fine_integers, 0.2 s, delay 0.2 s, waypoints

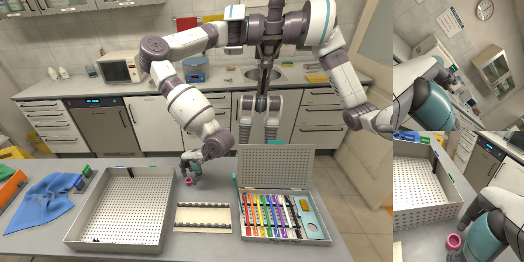R 625 -327 46, 19 -12 -97, -53 -85 0, 26, tips 22 26 153, 22 90 155, 9 54 93. L 760 230 410, 23 -97 1, -97 -23 -12, 119, tips 21 14 152, 30 -130 154, 6 -130 154. Base. Camera 1140 -125 703, -77 -22 -60, -22 97 -8
62516,-32746,4616,29414,-8498,3347,2594,2155,2584,15280,2180,9038,15502,884,5397,9307,75982,22952,40982,13217,-11824,14686,11900,2143,1354,15193,2992,-12958,15361,579,-13009,15449,0,0,0

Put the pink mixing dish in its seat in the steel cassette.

62472,-33281,3097,29427,-8592,3280,2527,2166,2572,15337,2202,9073,15466,881,5413,9339,76014,22923,40951,13155,-11776,14729,11900,2136,1348,15195,2994,-12955,15362,578,-13005,15449,-12,-3,1
